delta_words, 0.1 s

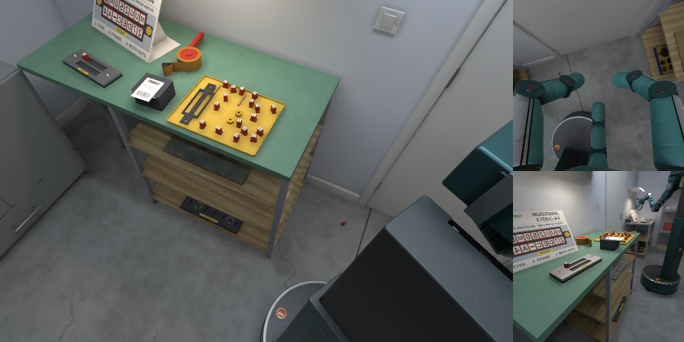R 902 684 492, 34 86 37, 36 25 -90, 41, tips 0 -29 152, 25 14 153, -25 14 152. Base. Camera 1836, 4 82 56, 100 -5 0

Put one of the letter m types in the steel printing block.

R left 1 up 1 tipaway 0 close 1t500500500i500500500m500500500 B538502566
